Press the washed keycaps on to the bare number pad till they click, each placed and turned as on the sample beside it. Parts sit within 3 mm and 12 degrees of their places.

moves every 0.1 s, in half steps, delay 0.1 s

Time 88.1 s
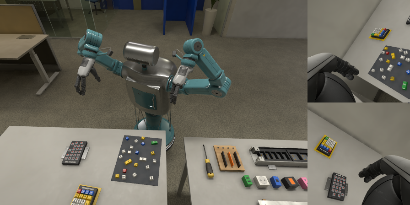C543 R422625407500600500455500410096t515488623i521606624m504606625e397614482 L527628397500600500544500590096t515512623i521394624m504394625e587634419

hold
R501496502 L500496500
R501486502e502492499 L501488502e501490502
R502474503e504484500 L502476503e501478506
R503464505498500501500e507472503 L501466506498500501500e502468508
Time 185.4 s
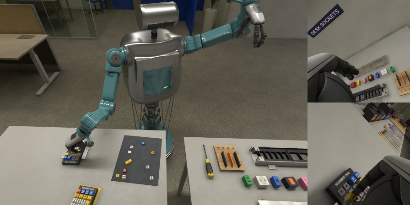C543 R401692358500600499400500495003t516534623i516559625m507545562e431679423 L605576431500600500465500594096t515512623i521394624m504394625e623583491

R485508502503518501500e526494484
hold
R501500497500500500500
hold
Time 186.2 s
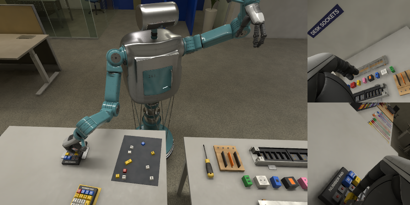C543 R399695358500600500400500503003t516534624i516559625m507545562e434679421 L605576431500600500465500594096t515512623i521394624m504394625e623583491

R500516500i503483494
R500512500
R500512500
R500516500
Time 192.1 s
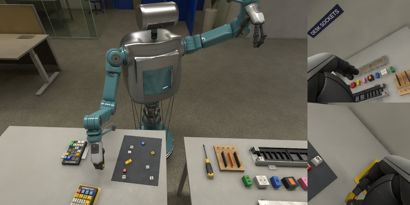C543 R434692341500600499508499400002t515535624i516560625m507544565e428680426 L605576431500600500465500594096t515512623i521394624m504394625e623583491

R379498551501510502500
R386502548500510500500
R396506545500510500500
R414512536501508502500
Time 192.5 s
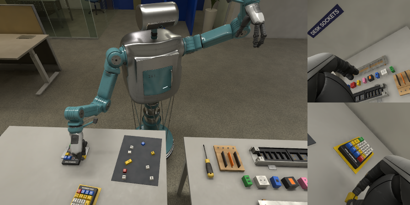C543 R409691351500600499501499400002t515535624i516560625m507545563e416681435 L605576431500600500465500594096t515512623i521394624m504394625e623583491

R434516526501506502500
R463512516
R487504506
hold
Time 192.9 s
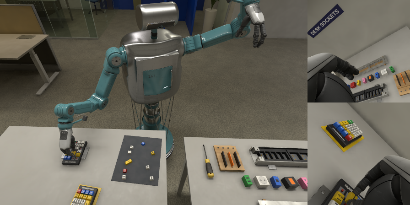C543 R394693358500600500496500400002t515535624i516560625m507545563e411680441 L604576431500600500465500594096t515512623i521394624m504394625e623583491

hold
R500510500500504500500t502512496i502487496
R498520501t502516494i502484494
R501522502500504500500
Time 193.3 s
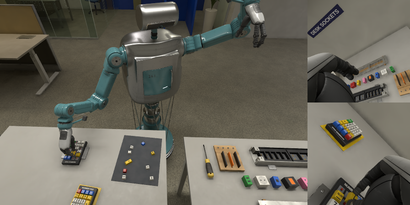C543 R394694358499600500495500400002t515535624i516560625m507545563e411681441 L605576431500600500465500594096t515512623i521394624m504394625e623583491

R501516502500502500500t502518494i503482493
R500512500
R500512500
R500516500
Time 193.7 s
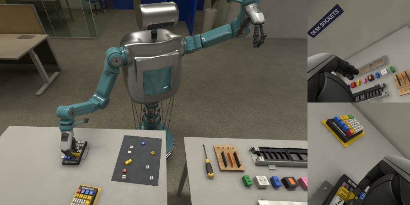C543 R394698358499600500494500400001t516536624i516560625m507545563e412682443 L605576431500600500465500594096t515512623i521394624m504394625e623583491

R500520500
R500526500
R500532500
R500532500
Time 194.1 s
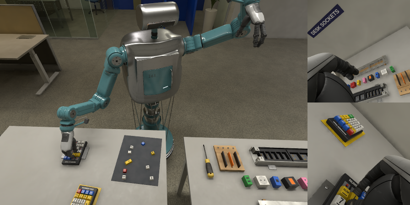C543 R394699358499600498494498400002t515535624i516559625m507545563e413682443 L605576431499600500465500594096t515512623i521394624m504394625e623583491

hold
hold
R500514500
R500500500t501514495i502487496
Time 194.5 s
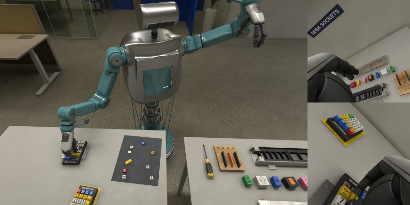C543 R394699358499600499494498400002t515535624i516559625m507545563e413682443 L605576431499600500465500594096t515512623i521394624m504394625e623583491

R500494500t501505499i501496499
R500490500t500499500i500501500
R500476500t500498500
R506462499500498500500t500498500i500501500
